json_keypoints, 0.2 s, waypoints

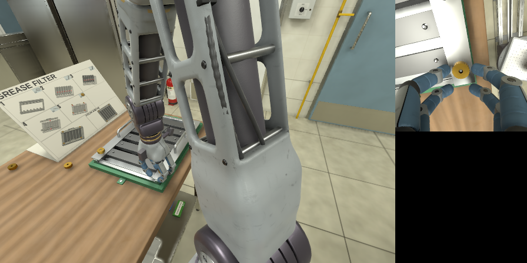R 635 -72 56, 0 0 -100, -98 -19 0, 32, tips 18 -24 147, 18 24 147, -18 21 146, -18 -21 146. Base. Camera 277 126 535, 53 -58 -62, -74 -67 0
{"arm": {"points": [635.4, -72.6, 176.3, 660.3, -67.2, 56.2, 609.6, -77.0, 56.4], "thumb": [18.0, -23.7, 146.8], "index": [18.4, 24.0, 146.9], "middle": [-18.4, 20.6, 145.9], "ring": [-18.4, -20.8, 145.7]}, "base": [0.0, 0.0, 0.000]}

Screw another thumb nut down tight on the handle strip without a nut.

{"arm": {"points": [626.9, -76.2, 176.3, 645.1, -59.0, 56.2, 607.5, -92.9, 56.4], "thumb": [18.0, -23.2, 146.2], "index": [18.4, 23.4, 146.4], "middle": [-18.4, 22.5, 146.4], "ring": [-18.4, -22.2, 146.0]}, "base": [0.0, -0.1, 0.000]}
